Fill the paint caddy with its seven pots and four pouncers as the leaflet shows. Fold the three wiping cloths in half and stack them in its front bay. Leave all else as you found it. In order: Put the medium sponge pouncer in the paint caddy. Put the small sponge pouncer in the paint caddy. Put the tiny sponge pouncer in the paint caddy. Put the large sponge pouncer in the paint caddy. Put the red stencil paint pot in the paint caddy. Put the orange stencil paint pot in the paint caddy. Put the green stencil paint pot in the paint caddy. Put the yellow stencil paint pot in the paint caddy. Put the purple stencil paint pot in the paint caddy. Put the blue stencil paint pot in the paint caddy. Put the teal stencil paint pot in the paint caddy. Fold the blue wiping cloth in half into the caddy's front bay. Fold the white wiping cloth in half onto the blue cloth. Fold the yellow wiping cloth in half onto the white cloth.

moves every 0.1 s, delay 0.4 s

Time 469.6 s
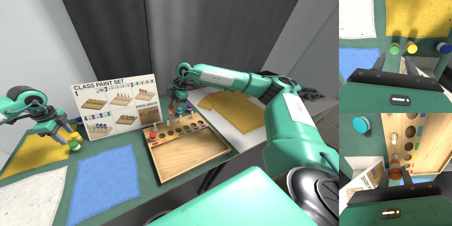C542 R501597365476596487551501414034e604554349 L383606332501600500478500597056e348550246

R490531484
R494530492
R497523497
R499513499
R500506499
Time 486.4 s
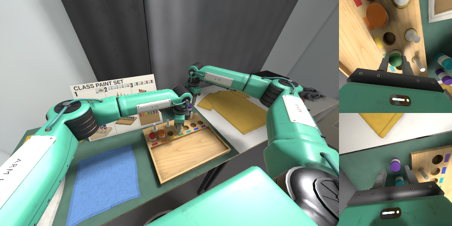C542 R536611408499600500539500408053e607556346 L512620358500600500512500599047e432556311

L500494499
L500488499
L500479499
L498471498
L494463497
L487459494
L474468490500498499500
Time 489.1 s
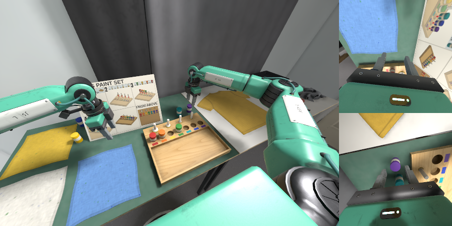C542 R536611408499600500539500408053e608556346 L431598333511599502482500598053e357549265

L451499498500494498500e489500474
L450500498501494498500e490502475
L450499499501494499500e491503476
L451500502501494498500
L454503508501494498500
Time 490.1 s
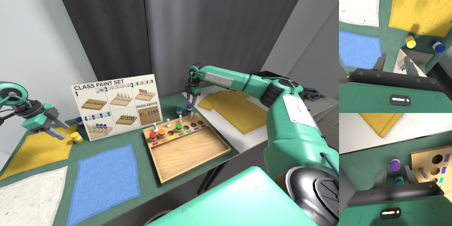C542 R536611408499600500539500408053e608556347 L380599334518598508462500592053e346553242

L502513502
hold
hold
L501499499
hold
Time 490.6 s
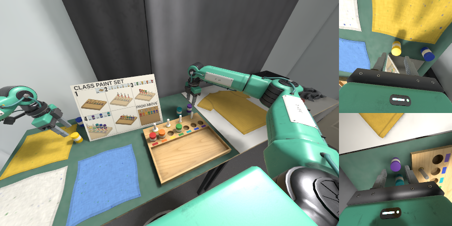C542 R536611408499600500539500408053e608556346 L375609344518598507461501592053e348557248

hold
hold
hold
hold
hold
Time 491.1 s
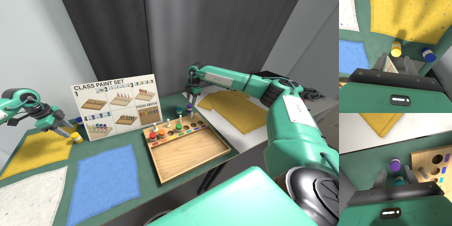C542 R536611408499600500539500408053e608556346 L375610344518598507461500592053e348557248

hold
L501500499
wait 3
L501500500
L501503500
L502507501
L503511502501500500497
L503516501501499500496
L502519500
L501518499500500500500
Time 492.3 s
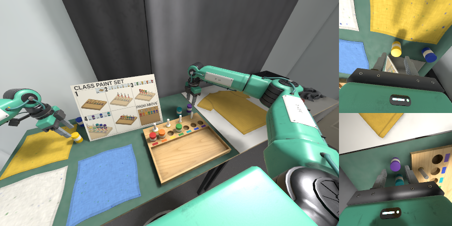C542 R536611408499600500539500408053e608556346 L375611344518598507461500592053e348558249

L500515499500501500497
L500510499
L500505499
hold
hold
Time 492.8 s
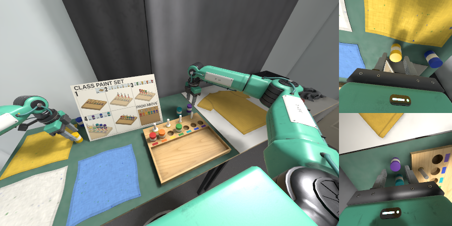C542 R536611408499600500539500408053e608556346 L376620345518598508461500592046e349562249

hold
L500499499500499500497
L500499499500499500496
hold
L501499499500500500497
hold
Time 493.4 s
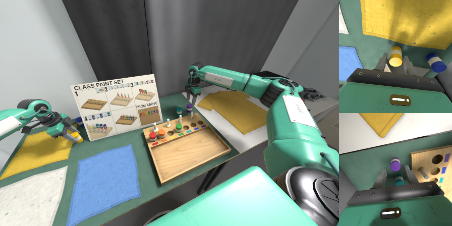C542 R536611408499600500539500408053e608556346 L376622345518598508461500592045e349563249

L500499499501500500497
hold
L500499499500500500497
hold
hold
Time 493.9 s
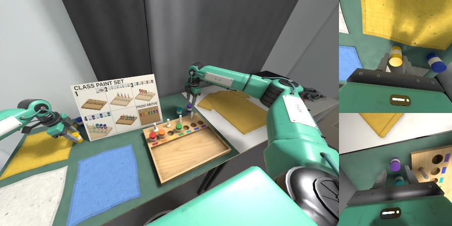C542 R536611408499600500539500408053e608556346 L376622345518598508460500592036e349563249

hold
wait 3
L500495498
L499488496
L499476493e498489496
L499467490e497484494
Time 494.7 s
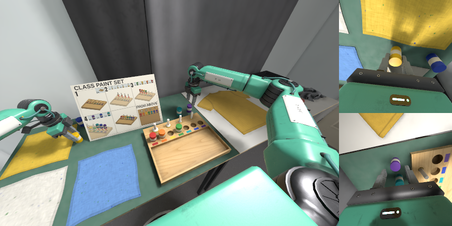C542 R536611408499600500539500408053e608556346 L376622345518598508460500592034e349563249

L501459487
L504456484500501500500
L516462479500503500500
L528472474500505500500
L537484471500506500500
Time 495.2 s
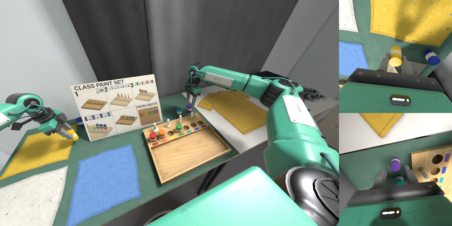C542 R536611408499600500539500408053e608556346 L376610341518598508460500592034e347557246

L541491472500507500500
L544497476499507500500
L547497480499507500500
L549498488499506499500e506496518
L549498496500506499500
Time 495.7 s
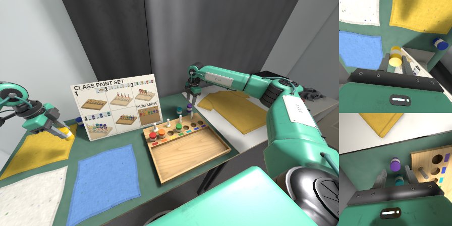C542 R536611408499600500539500408053e608556347 L390597329518598507468499595034e345552240

L550499503500506500500
L550499507500506500500
L550499509500505499500
L549499509500505499500
L549499508500505500500
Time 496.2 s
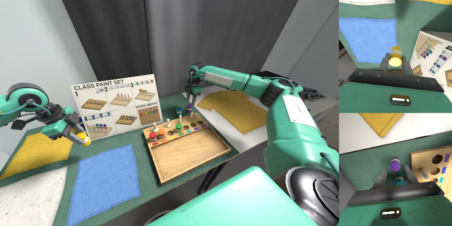C542 R536611408499600500539500408053e608556347 L415596325518598504479500598034e349551250

L549499508500505500500e526495539
L549499509500505499500e526495536
L548499509501505499500
L548499511501506500500
L547499513500506500500
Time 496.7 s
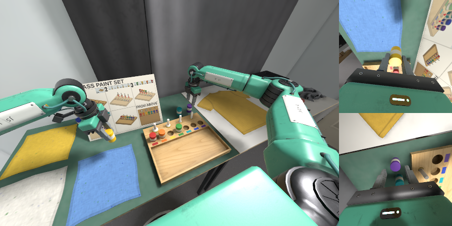C542 R536611408499600500539500408053e608556346 L442597330518598502489500599034e360549270

L546500515500506500500
L546500517500506499500
L545500518501506499500
L545500518501507500500
L545501518501507500500
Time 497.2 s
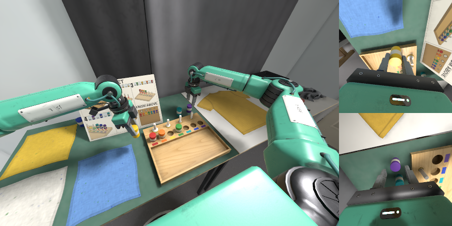C542 R536611408499600500539500408053e607556346 L466597337518598500499500600034e377548288

L544502518500506500500
L541511517500506500500
L536521515501505499500
L524529510501503499500
L512532504
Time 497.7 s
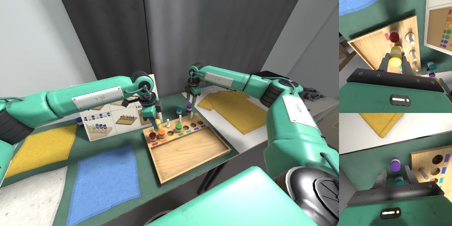C542 R536611408499600500539500408053e607556346 L490598347518598497511501599034e400548302

L503525501
L500516499
L499506499
L500502499
hold
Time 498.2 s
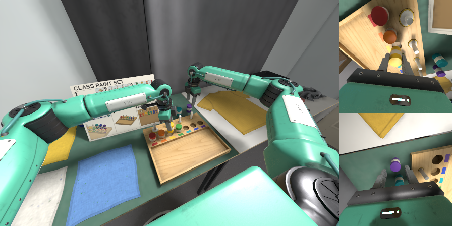C542 R536611408499600500539500408053e607556346 L501612352519598497516500599034e411556307

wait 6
L498498498
hold
hold
hold
L500501500
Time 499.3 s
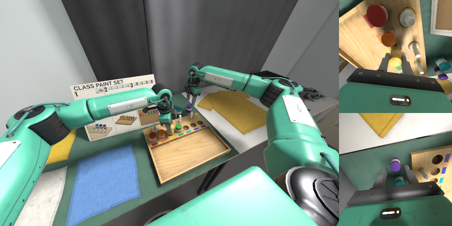C542 R536611408499600500539500408053e607556346 L502614352519598497516500599034e411557307

L500503500
L499503500
L499503499
L499503499
L499503498
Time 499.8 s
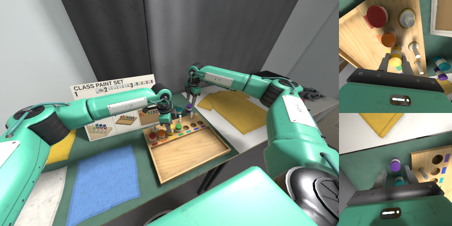C542 R536611408499600500539500408053e607556346 L501614353519598497516500599034e411557307

L499504499
L500506499
L500506499
L500506498
L499504498
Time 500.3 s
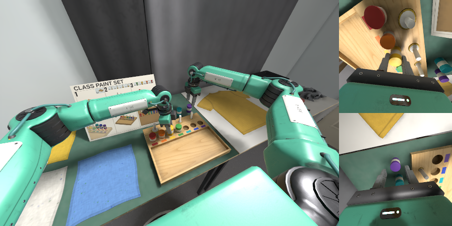C542 R536611408499600500539500408053e607556346 L501617353519598497516500599034e411558307

L499503499
hold
hold
hold
L500500498500500500511
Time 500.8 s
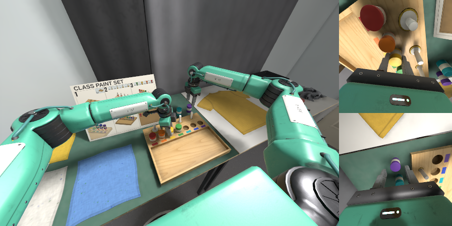C542 R536611408499600500539500408053e607556346 L501620353519598497516500599034e411560307

hold
hold
hold
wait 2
L499493499
L499487499
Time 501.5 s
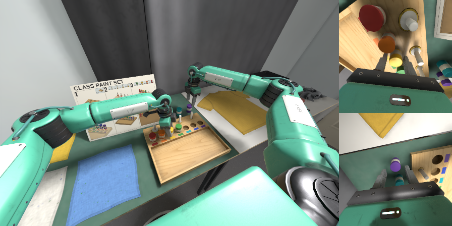C542 R536611408499600500539500408053e607556346 L501620352519598497516500599045e411560307

L498476499
L496468498
L488461495
L479461491500500500503
L467471486500497499500
L459484484500494498500
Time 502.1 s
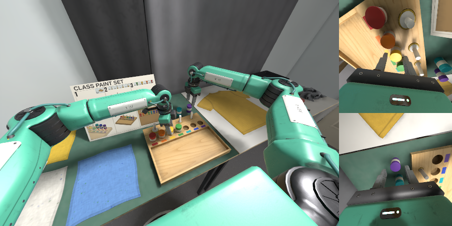C542 R536611408499600500539500408053e607556346 L500611352519598497516500599045e410555307

L454492482500493497500
L453496482500494497500
L453498482500495498500
L454498482500495499503
L453497481499494499500
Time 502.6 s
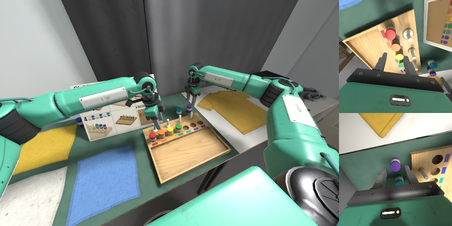C542 R536611408499600500539500408053e607556346 L483599346521598499509499600048e392550299

L454498481499494498500
L453498482500495498500
L453498483500495498503
L452497485500495498500
L452498486500495498500
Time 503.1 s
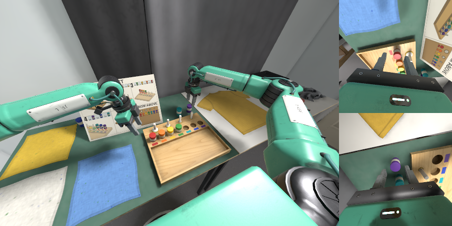C542 R536611408499600500539500408053e607556346 L459598337525597501498499600051e371551282

L451499489500494498500
L451500491500495498500
L450499493500495498500
L450499493500495498500
L451499493500494498500
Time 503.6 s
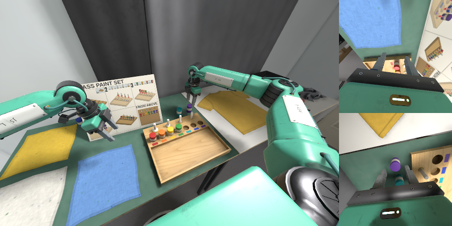C542 R536611408499600500539500408053e608556346 L435597330529596504489499599054e355554262

L450499493500494498500
L451499493501495498500e490500469
L451499493501495498500
L451499494500495499500
L451500496500495499500
